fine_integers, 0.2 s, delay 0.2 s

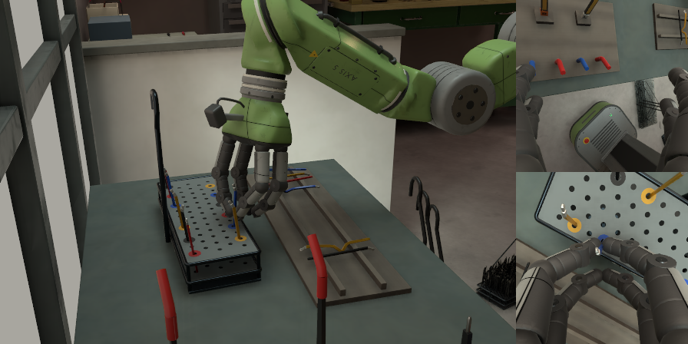R 594 -427 64, 27 2 -96, 4 -100 -1, 0, tips 18 -7 147, 18 8 147, -18 6 146, -18 -6 146. L 602 37 140, 11 -58 -81, -59 -69 41, 126, tips 18 74 147, 18 -74 147, -18 -74 147, -18 74 147. Base. Camera 1067 92 394, -65 -67 -37, -71 70 -3
59351,-42695,6408,-31011,-576,-4252,0,1835,-721,14686,1842,796,14681,-1842,632,14646,-1842,-644,14641,60163,3749,14022,24465,-7543,3947,12610,1842,7401,14657,1842,-7409,14653,-1842,-7409,14653,-1842,7409,14653,0,0,0

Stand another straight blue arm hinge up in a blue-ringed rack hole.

60030,-42724,6168,-31285,-583,-2365,0,1834,-825,14690,1842,911,14695,-1842,740,14652,-1842,-752,14646,60182,3746,14002,24462,-7540,3939,12610,1842,7402,14656,1842,-7410,14652,-1842,-7410,14652,-1842,7410,14652,-5,1,0
